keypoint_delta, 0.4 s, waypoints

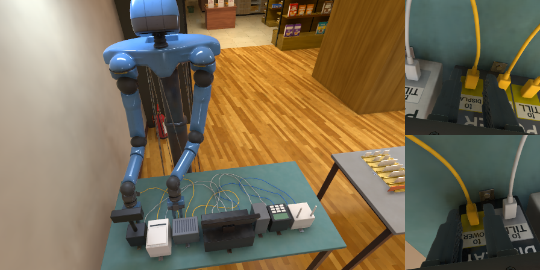R -441 1134 590, 4 93 -37, 99 0 11, 28. L -195 1132 617, 4 93 -37, 99 0 11, 28. Base. Camera 1195, -3 64 77, 100 5 0

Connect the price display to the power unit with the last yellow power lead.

R477452581 L504451584
